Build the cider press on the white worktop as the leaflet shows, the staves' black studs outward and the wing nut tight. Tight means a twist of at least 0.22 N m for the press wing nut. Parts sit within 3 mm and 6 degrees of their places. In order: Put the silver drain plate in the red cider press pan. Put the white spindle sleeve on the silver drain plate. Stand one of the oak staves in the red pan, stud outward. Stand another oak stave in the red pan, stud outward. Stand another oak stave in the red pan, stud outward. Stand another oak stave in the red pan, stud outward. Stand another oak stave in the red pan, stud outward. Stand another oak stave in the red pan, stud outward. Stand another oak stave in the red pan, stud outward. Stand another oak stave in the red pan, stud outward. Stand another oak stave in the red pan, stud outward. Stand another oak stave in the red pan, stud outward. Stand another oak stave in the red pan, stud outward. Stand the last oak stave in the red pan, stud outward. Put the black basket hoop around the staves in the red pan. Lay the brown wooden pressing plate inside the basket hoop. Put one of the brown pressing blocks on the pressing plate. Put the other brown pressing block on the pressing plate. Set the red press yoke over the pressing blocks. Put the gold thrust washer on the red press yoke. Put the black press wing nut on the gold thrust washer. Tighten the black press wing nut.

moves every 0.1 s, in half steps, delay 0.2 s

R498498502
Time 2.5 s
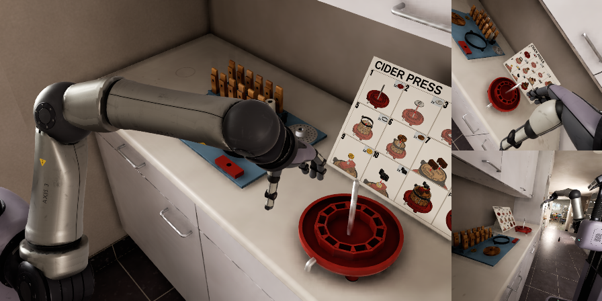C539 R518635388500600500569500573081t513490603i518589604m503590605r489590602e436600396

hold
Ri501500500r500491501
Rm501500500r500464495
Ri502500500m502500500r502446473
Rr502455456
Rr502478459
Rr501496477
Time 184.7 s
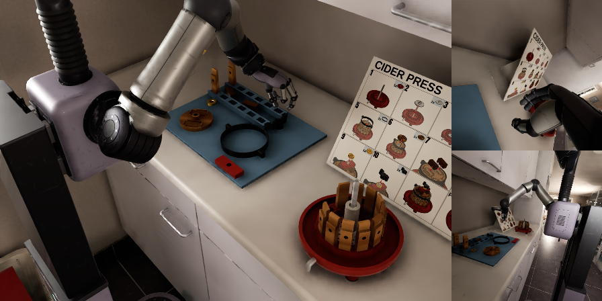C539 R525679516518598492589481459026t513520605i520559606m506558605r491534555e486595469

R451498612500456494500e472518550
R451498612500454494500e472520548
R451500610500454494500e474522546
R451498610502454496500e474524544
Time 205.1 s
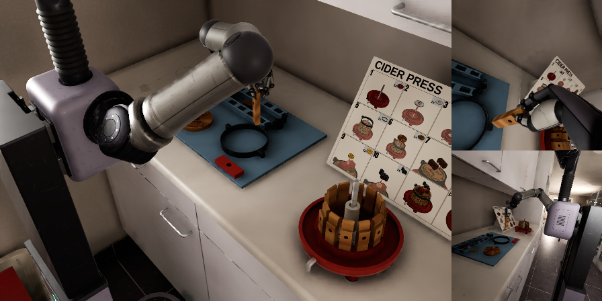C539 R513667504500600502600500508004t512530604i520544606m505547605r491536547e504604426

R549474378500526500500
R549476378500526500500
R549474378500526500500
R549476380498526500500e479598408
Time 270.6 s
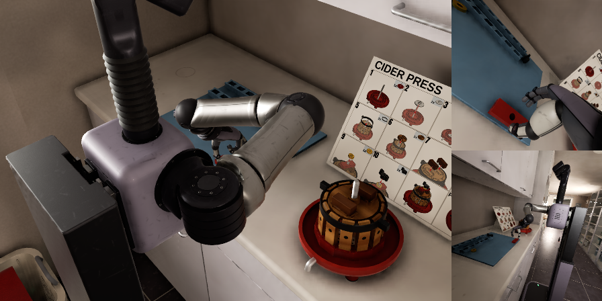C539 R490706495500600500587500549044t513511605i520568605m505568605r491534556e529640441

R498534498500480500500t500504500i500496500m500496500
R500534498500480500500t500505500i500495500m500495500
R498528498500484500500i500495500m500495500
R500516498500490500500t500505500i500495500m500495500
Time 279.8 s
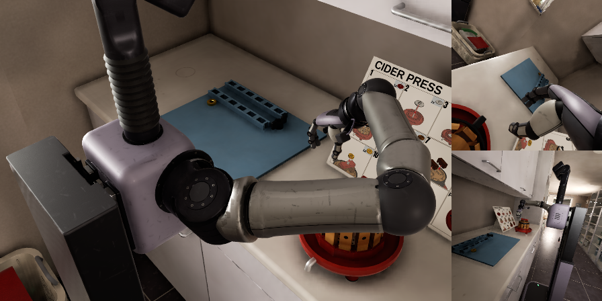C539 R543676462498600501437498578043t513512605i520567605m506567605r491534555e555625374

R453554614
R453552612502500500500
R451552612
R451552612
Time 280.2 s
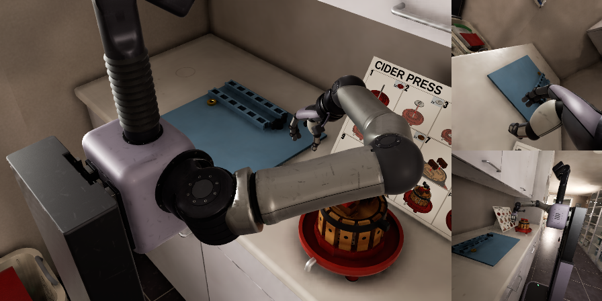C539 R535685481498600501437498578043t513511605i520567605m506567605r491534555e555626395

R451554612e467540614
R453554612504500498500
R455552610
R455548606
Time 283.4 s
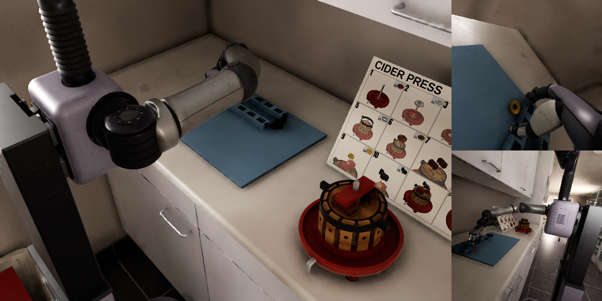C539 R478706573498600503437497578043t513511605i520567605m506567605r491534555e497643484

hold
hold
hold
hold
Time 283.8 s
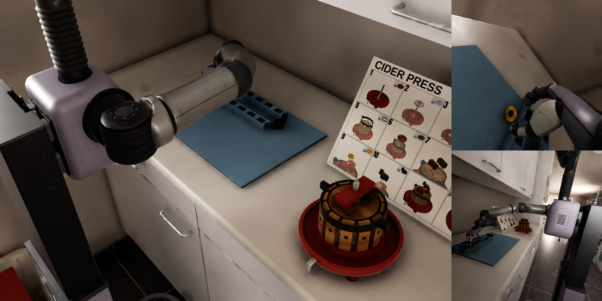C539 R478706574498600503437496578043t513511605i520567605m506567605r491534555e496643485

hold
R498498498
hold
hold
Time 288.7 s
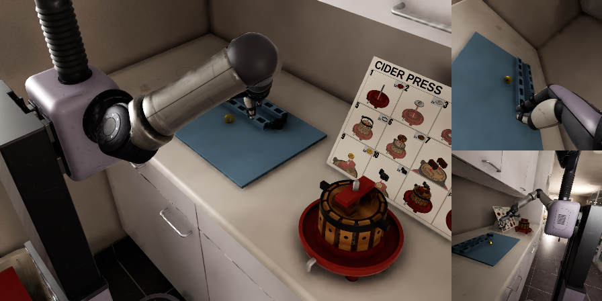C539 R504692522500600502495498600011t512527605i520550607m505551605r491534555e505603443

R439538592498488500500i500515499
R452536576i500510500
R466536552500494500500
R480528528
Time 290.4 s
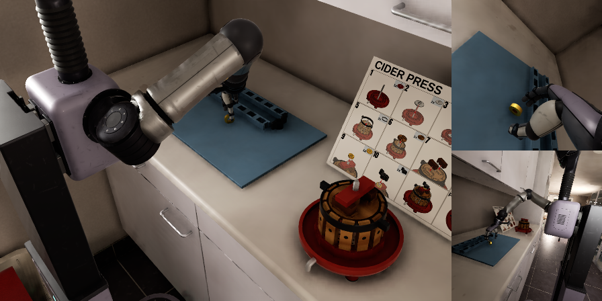C539 R491706544502599489482511598046t512510605i520568605m505568605r491534556e502614468

R502510484
R502504478
R502500480
R500498482
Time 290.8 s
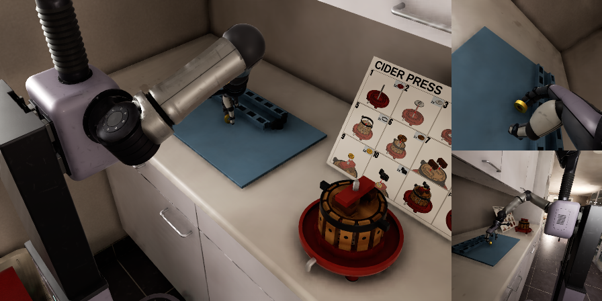C539 R491709542503599487481514597046t512510605i520568605m505568605r491534556e503615468

R500498486500498500500
R500498490502494500500
R498498496504488500500
R498496502508480502500
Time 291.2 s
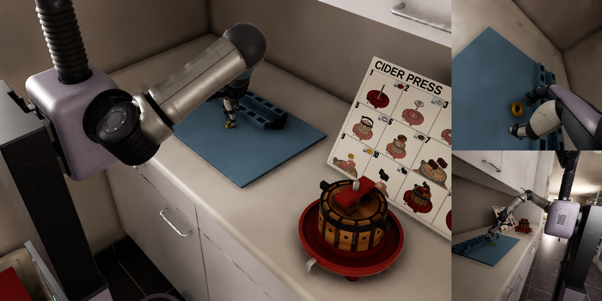C539 R492708539503599487480513597046t512510605i520568605m505568605r491534556e503614466

R496494506510474504500
R498494508512468504500
R498494508514466506500i500499500m500499500
R498494508514466506500
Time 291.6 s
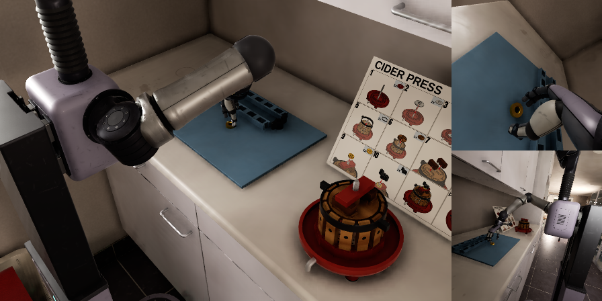C539 R491708540503600493466508594046t512510605i520568605m505568605r491534556e509621461

R498494506514468506500
R498494504510474504500t500501500
R498494504508480504500
hold
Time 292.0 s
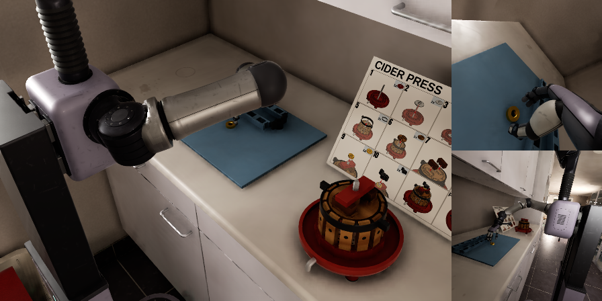C539 R492707542500600501448499585045t512510605i520567605m505568605r491534556e513632456

R498498502
hold
hold
hold
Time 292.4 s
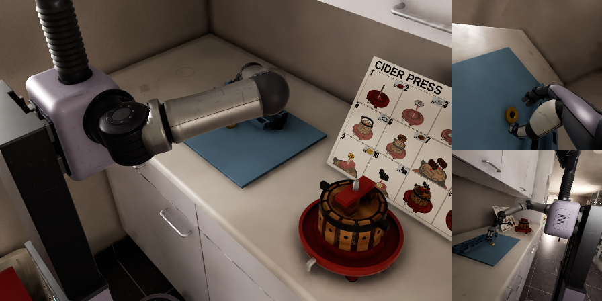C539 R492707542498600503444497583044t512511605i520567605m505568605r491534556e513634455

hold
hold
R496500502
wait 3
R496514502
R496528504
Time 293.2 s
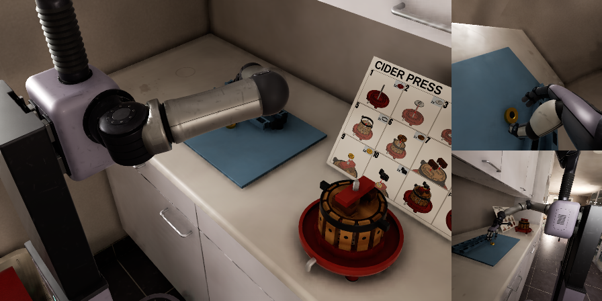C539 R491707542498600503444497583044t512511605i520567605m505568605r491534556e513634455

R496540504
R496538502
R496526500
hold
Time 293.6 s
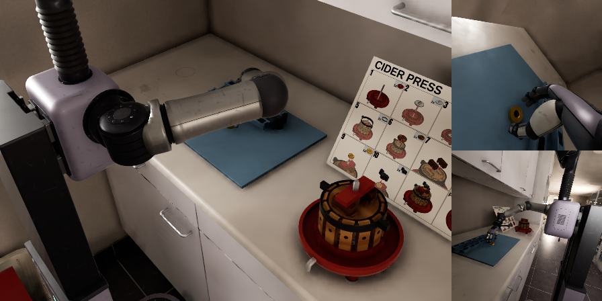C539 R491713543498600503444497583044t512511605i520567605m505568605r491534556e513638457

R498506498
Rt501500500
hold
Rt501504500i500496500m500496500
R498504498t501505500i500495500m500495500
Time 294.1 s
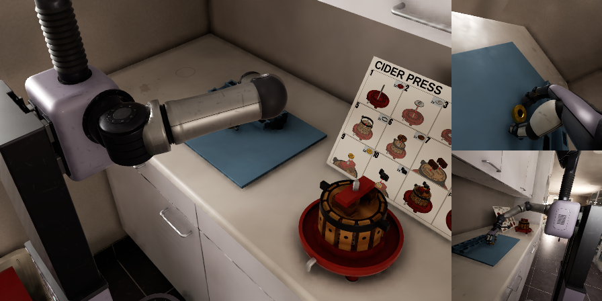C539 R491714543499600503444497583044t512511605i520567605m505568605r491534556e513638457

R498504496t500505500i500495500m500495500
Ri500494500m500495500
Rt500505500i500494500m500495500
R498504500t501505500i500494500m500495500
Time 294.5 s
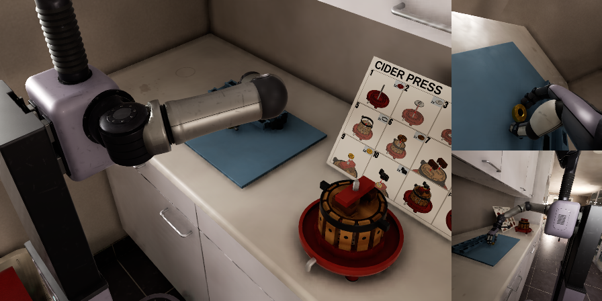C539 R491714542499600503444497583037t512513605i520562606m505562605r491534556e513638457

Rt501505500i500494500m500495500
Rt501506500i500494500m500495500
Ri500494500m500495500
Rt500507500i500494500m500495500
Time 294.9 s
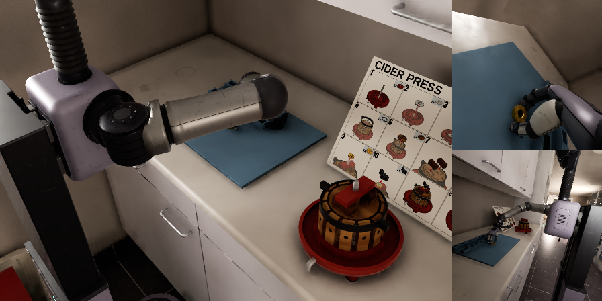C539 R491714542499600503444497583029t512514605i520555606m505556605r491534556e513638457

Rt500507500i500493500m500495500
R496500502t500503499i500498499m500495500
R496496502t501507499i499497499m500499499
R496490500t501512498i499496498m500498498r500500498
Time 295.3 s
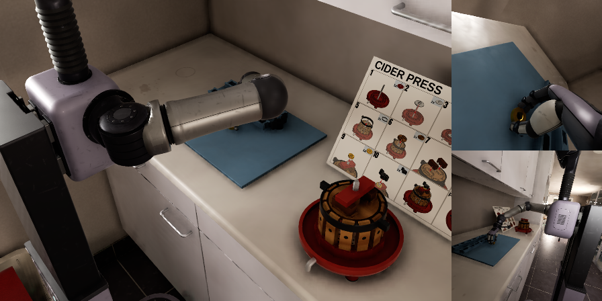C539 R491713542499600503444497583024t512514605i521550606m505551606r491534556e513638457

R498482500t501517497i499494498m500497498
R498478500t501513498r500500497
R498476500t501510498i499495498
Rr500500498
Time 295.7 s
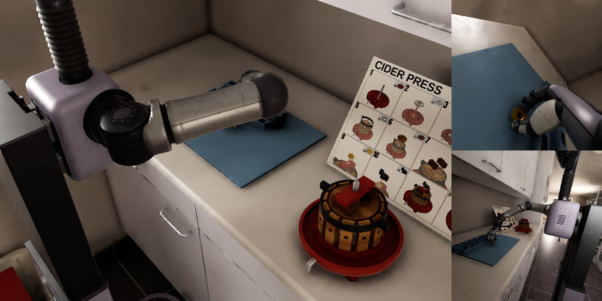C539 R491711542498600503444497583022t512517605i521550606m505553605r491534554e513637457

Rr500500498
Rr500500498
R498498500
Rt502510499r500500498
R498496498
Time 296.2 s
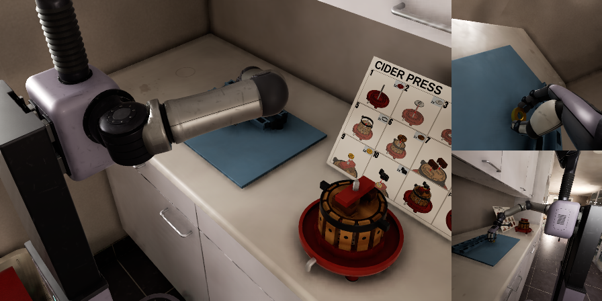C539 R491709542498600503444497583022t512517605i521550605m505552605r491534551e513635456

R506486486500504500500
R516474468500508500500r500501498
R532464440500514500500e514472428
R545458418500518500500e513468404
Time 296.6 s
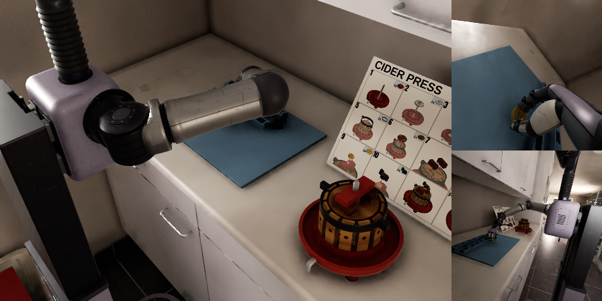C539 R493708540498600503446497584022t512516605i521550605m505552605r491534549e514634453

R555456402500524498500e507464388
R559456394500526498500t501512497i498494498m500495497r500501499e499468378
R559456392500526498500t502513497i498493498m499494497e489474374
R561458392498526500500t502514497e481488372
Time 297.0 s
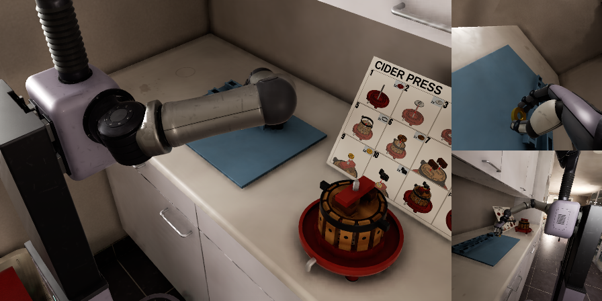C539 R502700524500600504458496590022t513517605i521550605m505552605r491535548e515628435

R561458392498526500500r500501500
R561458392498526500500
R561456392498526498500t501513497
R561456392498528498500
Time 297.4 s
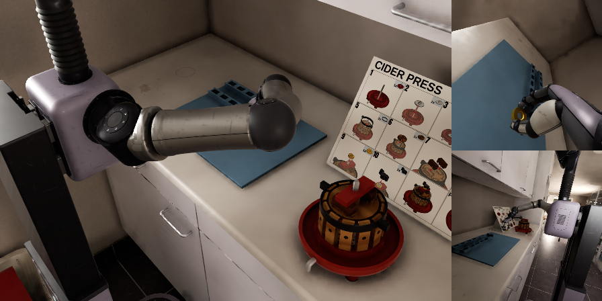C539 R513693505500600504473497596022t513517605i520550606m505552605r491536547e511627412

R561456392498528498500
R563458392498526500500
R563458392498526500500
R563458392496526500500
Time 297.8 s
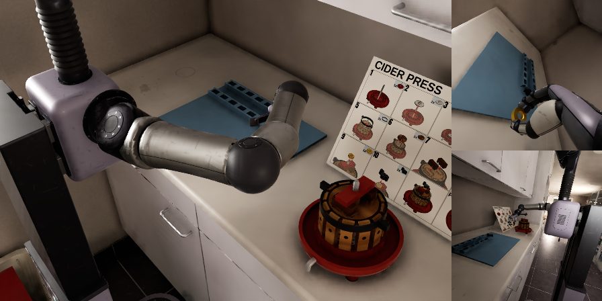C539 R524685486502600504489497599022t513517604i520550606m505552605r491536547e501634393

R563456390496528498500
R565456390496528498500
R565456390498528500500e462538470
R565456390498526500500t500513497e470528480
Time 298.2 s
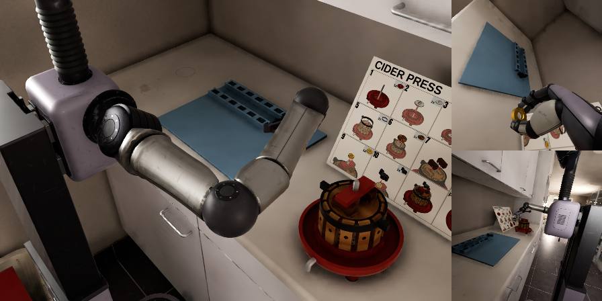C539 R537677464503600502508497600022t513517604i520550606m505552605r491536547e492645383

R565456390496526500500
R563456392496526498500
R563460396496526498500
R557466402498526498500
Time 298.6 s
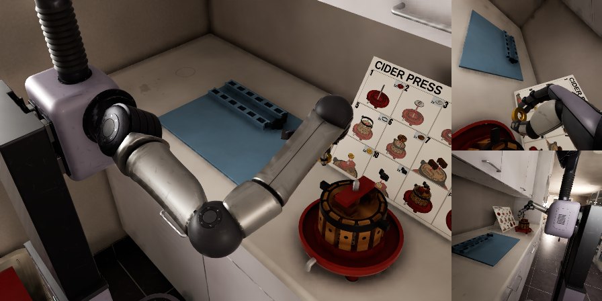C539 R547671447503600501521498598022t512517604i520550606m505552605r491536547e487650380

R547480418498520500500
R534496440498516500500
R520504468
Rt500509499i499494498m501496499
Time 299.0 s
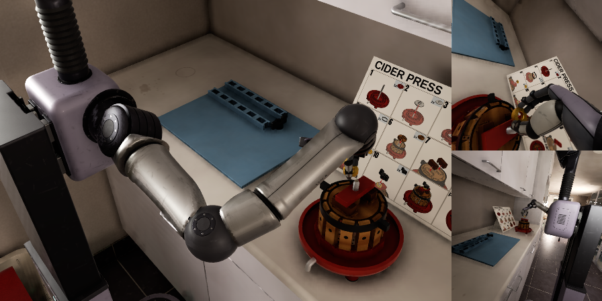C539 R555667432504600500534498594022t512517604i520550606m505552605r491536547e486650379

hold
R498498502
Rt501510498i499495498
hold
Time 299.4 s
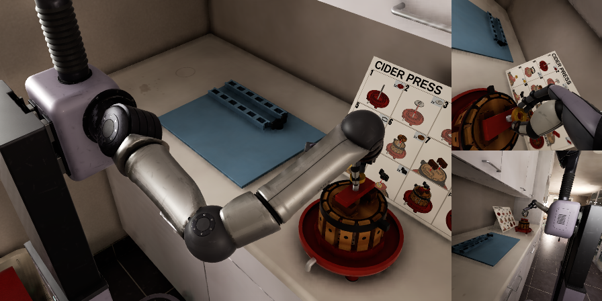C539 R557668430504600500536499593022t511516605i520550605m506552605r491536547e486650379

R498500500
R498502502
R498506502t502510499i499495499
R498510502
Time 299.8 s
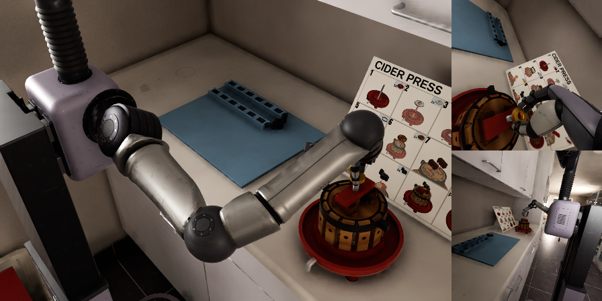C539 R556668430504600500536499593022t511516604i520550605m506552605r491536547e486651379

R498516502
R498518502
R498522502
R500522502
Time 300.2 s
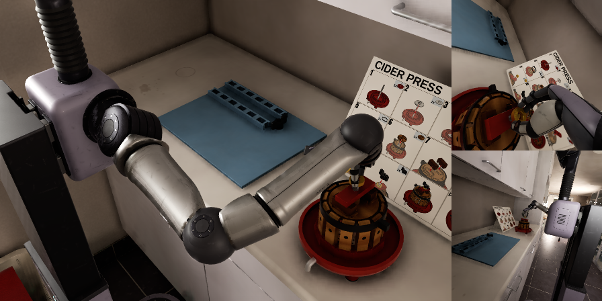C539 R556671430504600500536499593022t512516605i520550606m506552605r491536547e486651379

R500518502
R498512502
R498508502t503510498
R498506502
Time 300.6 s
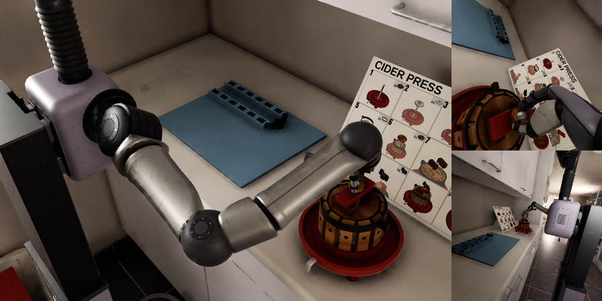C539 R557674430504600500536499593022t512516605i520550606m506552605r491536547e485652379

hold
hold
Rt501509499i499496499
Rt500503500i500499500m500499500
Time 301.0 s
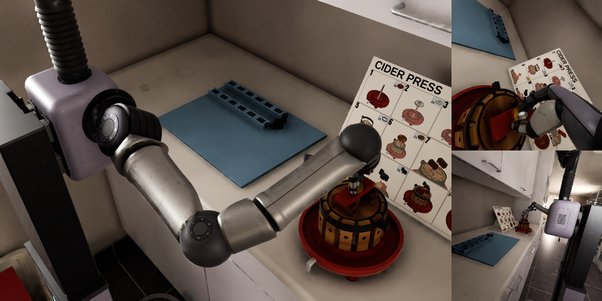C539 R556674430504600500536499593022t512516605i520550606m506552605r491536547e485652379

Rt500499500i500501500m500501500
Rt500498500i500502500m500502500
Rt500497500i500504500m500504500
Rt500496500i500505500m500505500
Rt501492500i501517500m500511500r500499504
